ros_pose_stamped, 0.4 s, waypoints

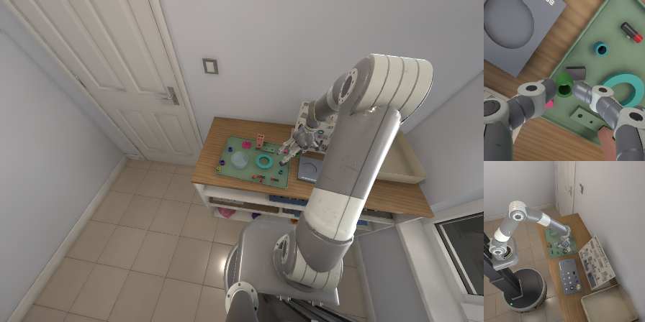R 580 -69 1018, -2 4 -100, -44 89 5, 16, tips 0 -20 176, 30 106 171, 0 19 178, -30 95 176. Base. Camera 11 166 1724, 56 7 -83, 13 -99 0
pose: {position: {x: 0.5797, y: -0.0689, z: 1.0176}, orientation: {x: 0.229, y: -0.973, z: -0.022, w: 0.008}}
gripper: {position: 0.0158}
thumb: {thumb_x: 0.0000, thumb_y: -0.0205, thumb_z: 0.1756}
index: {index_x: 0.0303, index_y: 0.1065, index_z: 0.1713}
middle: {middle_x: 0.0000, middle_y: 0.0186, middle_z: 0.1778}
ring: {ring_x: -0.0303, ring_y: 0.0951, ring_z: 0.1760}
base: {forward: 0.0000, left: 0.0000, turn_left: 0.000}

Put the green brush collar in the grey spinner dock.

pose: {position: {x: 0.5387, y: -0.2073, z: 0.9992}, orientation: {x: 0.075, y: -0.997, z: -0.022, w: 0.003}}
gripper: {position: 0.0017}
thumb: {thumb_x: 0.0000, thumb_y: -0.0109, thumb_z: 0.1719}
index: {index_x: 0.0303, index_y: 0.1079, index_z: 0.1707}
middle: {middle_x: 0.0000, middle_y: 0.0040, middle_z: 0.1723}
ring: {ring_x: -0.0303, ring_y: 0.0947, ring_z: 0.1762}
